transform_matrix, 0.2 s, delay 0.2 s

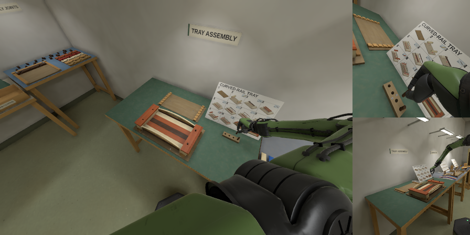R 346 -577 120, 3 -2 -100, 91 -42 4, 0, tips 15 35 124, 17 56 126, 6 43 66, -10 38 58. Base. Head -23 52. Camera 120 -30 782, 57 -24 -78, -39 -92 0
matrix: 0.417 0.908 0.034 0.346 0.909 -0.417 -0.017 -0.577 -0.001 0.038 -0.999 0.120; gripper: 0.000; thumb: 0.015 0.035 0.124; index: 0.017 0.056 0.126; middle: 0.006 0.043 0.066; ring: -0.010 0.038 0.058
base: 0.000 0.000 0.000
head: -0.399 0.899

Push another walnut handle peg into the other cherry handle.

matrix: 0.415 0.909 0.043 0.343 0.910 -0.415 -0.018 -0.577 0.002 0.046 -0.999 0.128; thumb: 0.017 0.042 0.122; index: 0.017 0.048 0.123; middle: 0.006 0.043 0.067
